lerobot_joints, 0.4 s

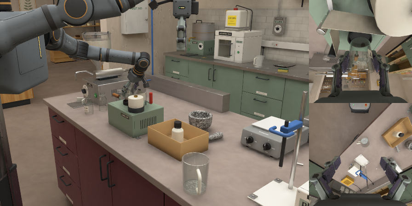R joints 102 -23 14 5 -115 24, 615 27 1427, 0 0 -100, 0 100 0, 106. L joints -4 69 78 46 -104 132, 299 660 1101, -45 31 -84, -57 -82 0, 60. Torso joints 940. Camera 652 -888 1550, -13 94 -31, 99 13 -1
{"right_j1.pos": 102.0, "right_j2.pos": -22.8, "right_j3.pos": 13.8, "right_j4.pos": 5.1, "right_j5.pos": -114.8, "right_j6.pos": 24.5, "right_grip.pos": 100, "left_j1.pos": -4.2, "left_j2.pos": 68.8, "left_j3.pos": 77.5, "left_j4.pos": 45.9, "left_j5.pos": -104.1, "left_j6.pos": 132.1, "left_grip.pos": 57, "t1.pos": 940.5}

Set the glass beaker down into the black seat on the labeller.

{"right_j1.pos": 101.5, "right_j2.pos": -22.9, "right_j3.pos": 14.7, "right_j4.pos": 4.9, "right_j5.pos": -115.2, "right_j6.pos": 24.5, "right_grip.pos": 100, "left_j1.pos": -2.6, "left_j2.pos": 66.0, "left_j3.pos": 76.2, "left_j4.pos": 42.5, "left_j5.pos": -104.0, "left_j6.pos": 131.0, "left_grip.pos": 49, "t1.pos": 940.5}
